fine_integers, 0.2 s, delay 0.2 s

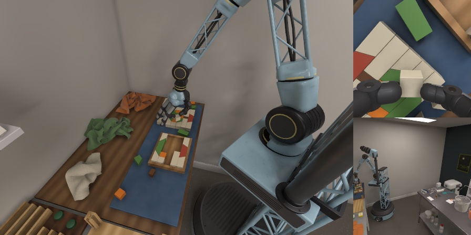R 536 127 87, 2 6 -100, 23 97 6, 21, tips 0 -25 158, 30 105 171, 0 20 161, -30 106 171. Camera 16 606 687, 56 -51 -65, -66 -75 3
53583,12693,8744,3643,31029,902,2149,0,-2473,15779,3034,10502,17094,0,2006,16059,-3034,10555,17097

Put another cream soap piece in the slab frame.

49742,18687,8323,10056,29474,891,701,0,-2203,15664,3034,10541,17084,0,1658,15851,-3034,10538,17110
